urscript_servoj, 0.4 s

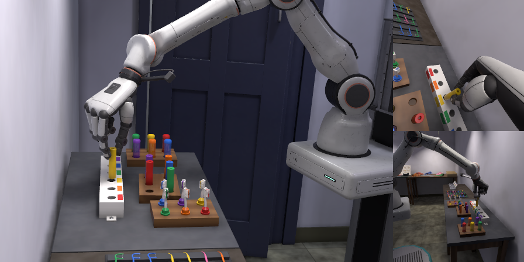R joints 21 34 88 31 44 -85, 735 -141 127, 0 0 -100, 92 39 0, 5, tips 21 47 177, 23 83 178, 9 64 89, -14 61 80, -31 59 72. Torso joints 488. Base. Camera 1148 1167 588, -43 -86 -28, -90 44 6
servoj([0.3647, 0.5861, 1.5367, 0.5461, 0.7714, -1.4798])
rq_move(246)
set_thumb([0.021, 0.047, 0.177])
set_index([0.023, 0.083, 0.178])
set_middle([0.009, 0.064, 0.089])
set_ring([-0.014, 0.061, 0.080])
set_little([-0.031, 0.059, 0.072])
set_torso([0.488])
set_base([0.000, 0.000, 0.0000])

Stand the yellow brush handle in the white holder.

servoj([0.3602, 0.6029, 1.5311, 0.5600, 0.7560, -1.4851])
rq_move(255)
set_thumb([0.023, 0.063, 0.172])
set_index([0.025, 0.067, 0.173])
set_ring([-0.014, 0.062, 0.079])
set_little([-0.030, 0.059, 0.072])
